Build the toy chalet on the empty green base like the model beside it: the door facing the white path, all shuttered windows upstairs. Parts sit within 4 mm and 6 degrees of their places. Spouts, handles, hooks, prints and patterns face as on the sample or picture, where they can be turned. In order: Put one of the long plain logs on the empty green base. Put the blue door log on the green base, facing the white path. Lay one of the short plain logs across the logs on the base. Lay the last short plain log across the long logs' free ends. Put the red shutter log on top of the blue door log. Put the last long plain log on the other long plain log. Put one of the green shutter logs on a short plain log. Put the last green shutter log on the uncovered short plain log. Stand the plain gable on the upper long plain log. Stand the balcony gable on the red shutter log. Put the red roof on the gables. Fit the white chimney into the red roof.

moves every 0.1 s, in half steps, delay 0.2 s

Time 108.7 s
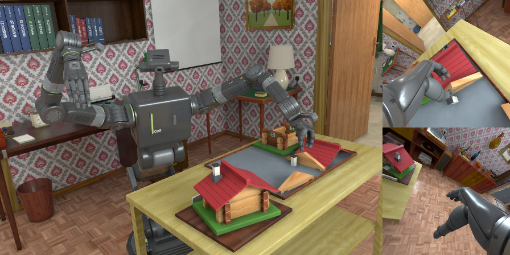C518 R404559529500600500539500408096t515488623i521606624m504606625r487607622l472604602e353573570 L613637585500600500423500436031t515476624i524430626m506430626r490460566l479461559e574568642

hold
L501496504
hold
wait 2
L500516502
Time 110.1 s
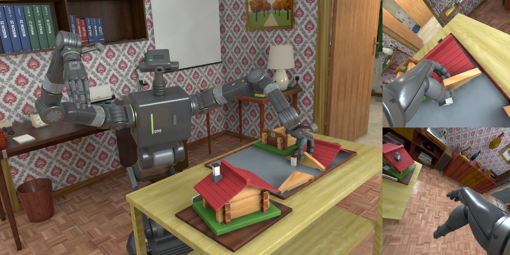C518 R404559528500600501539501408096t515488623i521606624m504606625r487607622l472604602e353573570 L613648585500600500423500436031t515476624i524430626m506430626r490460566l479461559e575572641

Lt500497500i500504500m500503500
Lt500495500i500506500m500505500
Lt500495500i500506500m500505500
Lt500495500i500506500m500506500
Lt500496500i500506500m500506500
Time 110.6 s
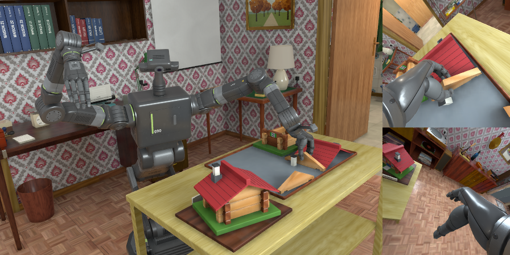C518 R404559529500600500539501408096t515488623i521606624m504606625r487607622l472604602e353573570 L613648585500600500423500436027t515475624i524432626m506432626r490460566l479461559e575572641

Lt500496500i500507500m500506500
Lt500500499i500502500m500503500
Lt500493498i499503498m500502498
Lt501486496i498505497m500504497r500500497l500499498
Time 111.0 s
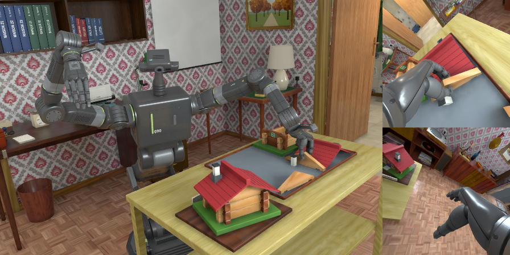C518 R404559529500600500539501408096t515488623i521606624m504606625r487607622l472604602e353573570 L613648585500600500423500436015t515470625i524440626m506439626r490460566l479461559e575572641

Lt502482495i498508497m500506497l501500497
L498494502m500507497r500500497l501499497
L498482502r500500497l501499497
L500468502t502485495r500500497
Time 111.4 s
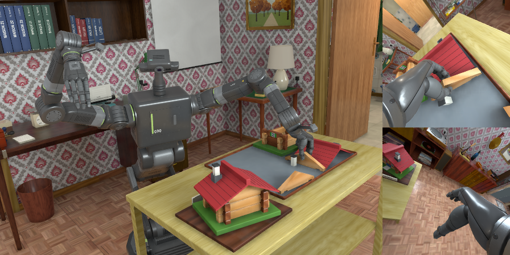C518 R404559528500600501539501408096t515488623i521606624m504606625r487607622l472604602e353573570 L613648585500600500423500436013t515468624i523440625m506440625r490460564l479461558e575572641

L500446502r500500497l500500498
L500426502r500500497l500500498
L500404502
L499396506500502498500r500499498l500499498
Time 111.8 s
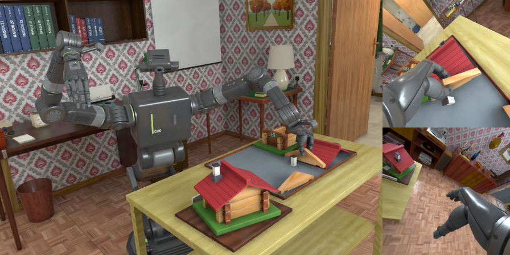C518 R404559529500600501539501408096t515488623i521606624m504606625r487607622l472604602e353573570 L613644585500600500423500436013t515468624i523440626m507440625r490460561l479460555e575569642

L498406516500514498500
L499428531500526500500
L501454541500534500500r500499499l500499499
L501476543500538500500
